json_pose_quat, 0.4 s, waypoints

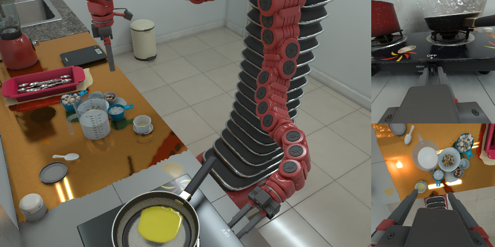R 647 -65 276, 0 0 -100, -27 -96 0, 80. L 590 585 57, 94 10 -31, 10 -99 0, 24. Camera 907 871 799, -39 -65 -66, -85 52 0
{"right": {"position": [0.647, -0.065, 0.276], "rotation": [0.002, -0.990, 0.139, -0.001], "gripper": 0.080}, "left": {"position": [0.590, 0.585, 0.057], "rotation": [0.030, -0.810, -0.041, -0.585], "gripper": 0.024}}

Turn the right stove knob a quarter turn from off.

{"right": {"position": [0.647, -0.066, 0.276]}, "left": {"rotation": [0.032, -0.808, -0.039, -0.586], "gripper": 0.018}}
